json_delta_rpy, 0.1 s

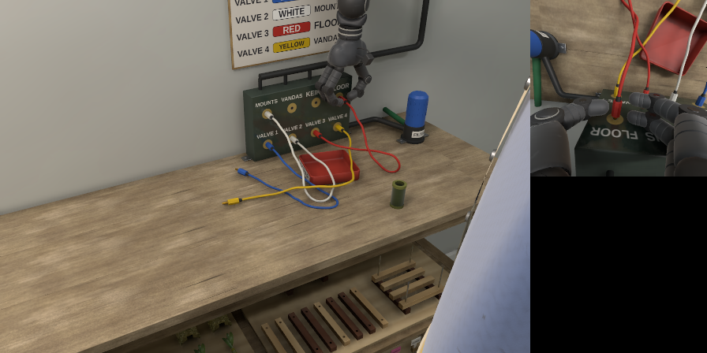R 757 -714 133, 5 -1 -100, 33 94 0, 28, tips 0 -26 159, 15 24 160, -15 24 160. Camera 99 365 650, 57 -64 -52, -76 -65 -3

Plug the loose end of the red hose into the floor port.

{"arm": {"position": {"x": -2.2, "y": 1.6, "z": -0.6}}}
